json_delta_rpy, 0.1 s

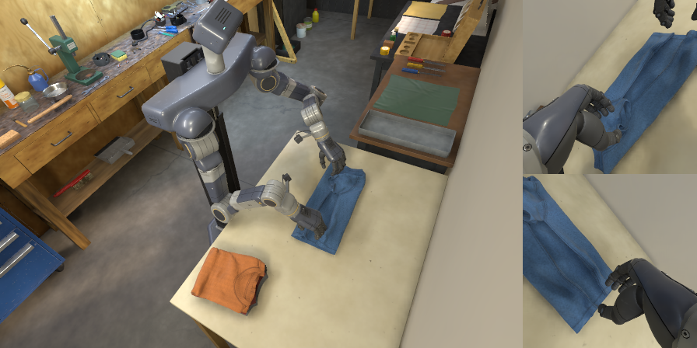R 470 -180 874, 0 0 -100, 93 36 0, 35, tips 15 22 125, 21 72 125, 4 72 125, -13 73 122, -27 74 109. L 425 95 893, -1 0 -100, -95 32 1, 35, tips 15 -22 124, 21 -72 125, 4 -72 125, -13 -73 122, -28 -74 109. Base. Camera 715 -729 1859, -41 53 -75, 85 51 -10

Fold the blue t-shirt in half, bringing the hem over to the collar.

{"right": {"position": {"x": -2.6, "y": 0.0, "z": 0.4}, "rotation": {"roll": 0.2, "pitch": -0.2, "yaw": 3.1}}, "left": {"position": {"x": 5.5, "y": -7.6, "z": -0.8}, "rotation": {"roll": 0.1, "pitch": -0.5, "yaw": -3.3}}}
